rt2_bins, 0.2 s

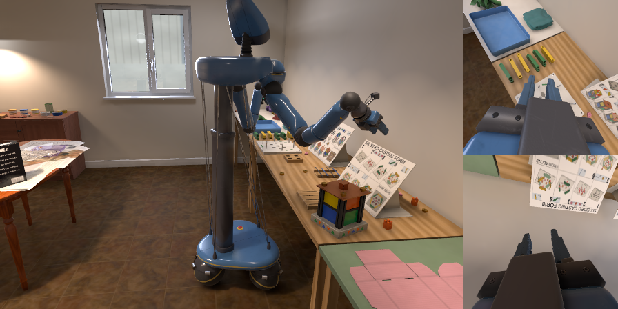R 261 -786 1225, 81 -3 -58, -7 99 -14, 42. L 481 448 1155, 66 38 -65, 50 -87 0, 26. Base. Camera -819 -1649 1523, 40 86 -31, 91 -42 1

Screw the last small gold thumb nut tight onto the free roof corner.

0 128 128 128 128 128 128 142 128 128 128 128 128 128 185 116 114 135
